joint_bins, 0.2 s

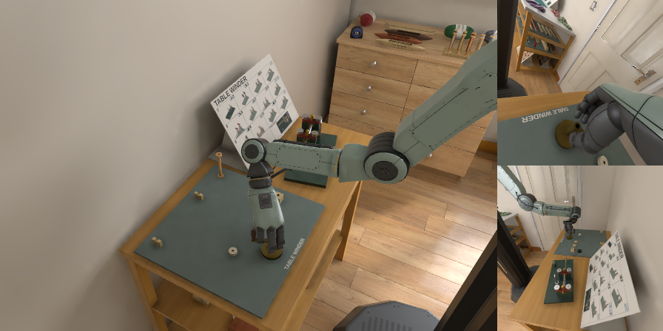R joints 3 22 61 34 -104 -119, 522 84 69, -2 4 -100, -49 87 4, 29, tips 19 32 149, 31 81 150, 8 80 150, -14 48 80. Torso joints 835. Base. Camera 332 761 976, 26 -70 -66, -94 -34 -2

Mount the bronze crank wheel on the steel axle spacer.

128 129 121 127 133 124 65 128 128 128 128 128 128 128 128 128 128 128 128 128 128 128 128
